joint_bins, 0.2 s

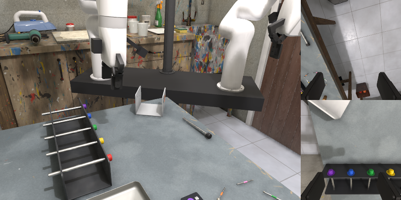R joints -21 24 57 106 -29 62 -80, 536 -85 157, 6 -7 -100, 79 62 0, 89. L joints 63 -37 -59 124 -31 78 -140, 449 406 247, 0 0 -100, -40 92 0, 89. Camera 1121 154 389, -88 -18 -43, -21 98 1

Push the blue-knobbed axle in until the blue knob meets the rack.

done
